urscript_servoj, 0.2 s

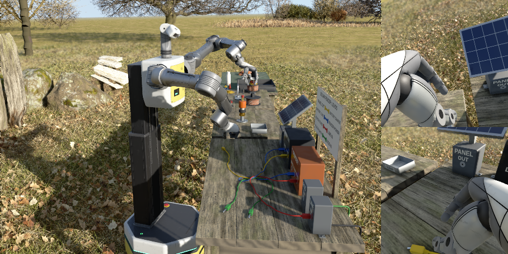R joints 84 46 -108 119 -165 20 -58, 438 15 105, -32 47 -82, 83 56 -1, 17, tips 15 27 134, 17 74 136, 7 47 80, -11 44 71. L joints 79 101 -65 130 -106 72 -89, 498 339 373, 13 -21 -97, -85 -53 0, 17, tips 15 -27 134, 16 -74 135, 7 -47 80, -11 -44 71. Torso joints 786. Base. Camera 970 -2015 812, -34 89 -29, 94 35 -2
servoj([1.4699, 0.8015, -1.8867, 2.0826, -2.8800, 0.3481, -1.0132]) # right
rq_move(214) # right
set_thumb([0.015, 0.027, 0.134]) # right
set_index([0.017, 0.074, 0.136]) # right
set_middle([0.007, 0.047, 0.080]) # right
set_ring([-0.011, 0.044, 0.071]) # right
servoj([1.3839, 1.7641, -1.1408, 2.2683, -1.8547, 1.2499, -1.5494]) # left
rq_move(213) # left
set_thumb([0.015, -0.027, 0.134]) # left
set_index([0.016, -0.074, 0.135]) # left
set_middle([0.007, -0.047, 0.080]) # left
set_ring([-0.011, -0.044, 0.071]) # left
set_torso([0.786])
set_base([0.000, 0.000, 0.0000])

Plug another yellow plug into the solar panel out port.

servoj([1.4053, 0.7786, -1.8943, 1.9846, -2.8323, 0.2276, -1.1735]) # right
rq_move(213) # right
set_index([0.016, 0.074, 0.136]) # right
set_ring([-0.011, 0.044, 0.070]) # right
servoj([1.3814, 1.7618, -1.1427, 2.2696, -1.8597, 1.2485, -1.5458]) # left
rq_move(214) # left
set_thumb([0.015, -0.028, 0.135]) # left
set_index([0.016, -0.074, 0.134]) # left
set_torso([0.788])
set_base([0.000, 0.000, 0.0001])
